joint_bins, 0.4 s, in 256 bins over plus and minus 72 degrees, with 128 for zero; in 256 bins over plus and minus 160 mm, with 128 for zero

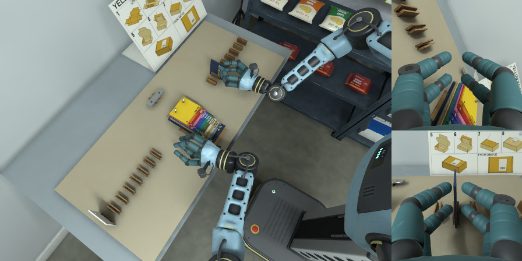R joints 74 45 -124 95 -36 -66 -135, 619 -239 921, 100 -1 -9, -1 -100 -1, 12, tips 19 -14 131, 19 14 131, -19 14 131, -19 -14 131. L joints 61 33 -101 104 -21 -85 -100, 578 127 948, 96 17 -21, 26 -42 87, 13, tips 19 15 131, 19 -15 131, -19 -15 131, -19 14 131. Torso joints 737. Base. Camera 386 323 1674, 23 -34 -91, -84 -54 -1

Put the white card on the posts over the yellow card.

128 128 128 128 128 128 128 26 128 128 128 128 128 128 128 128 128 128 128 128 137 155 112 130 111 149 115 31 128 128 128 128 128 128 128 128 128 128 128 128 128 128 128 128
